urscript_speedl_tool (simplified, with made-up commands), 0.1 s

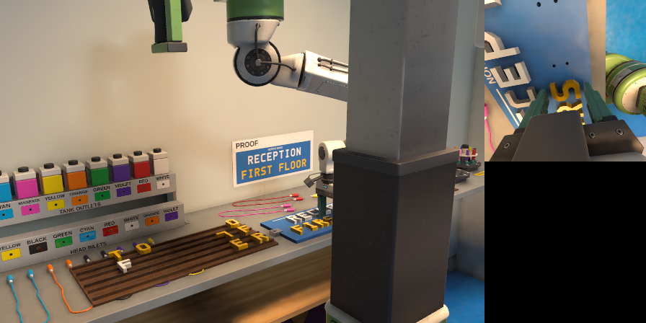R 290 521 1377, 0 100 0, 56 0 -83, 64. Base. Camera 1406, -1 23 97, 100 2 0

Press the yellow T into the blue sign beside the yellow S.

speedl(in_tool([-0.092, -0.040, -0.145, 0.00, 0.00, 0.00]), a=5)
rq_move(82)
set_base([0.000, 0.000, 0.00])
